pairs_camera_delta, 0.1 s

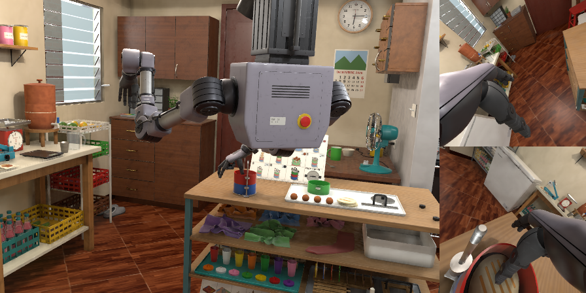R 60 147 1960, -9 98 17, -99 -8 -8, 96, tips 15 -12 123, 26 106 124, 5 107 125, -11 40 66, -27 37 60. L -380 -181 1728, -4 98 18, 26 18 -95, 96, tips 15 12 123, 26 -105 124, 5 -106 125, -16 -106 122, -40 -102 103. Base. Camera 1357, 4 -98 -18

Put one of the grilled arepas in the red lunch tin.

R: position x=+4 y=+1 z=+1 rotation rx=-0.1 ry=+0.0 rz=+0.3 thumb thumb_x=+0 thumb_y=+0 thumb_z=+0 index index_x=+0 index_y=+0 index_z=+1 middle middle_x=+0 middle_y=+0 middle_z=+0 ring ring_x=+0 ring_y=+0 ring_z=+0 little little_x=+0 little_y=+0 little_z=+0 | L: position x=+0 y=+0 z=+0 | base forward=+0 left=+0 turn_left=+0.0
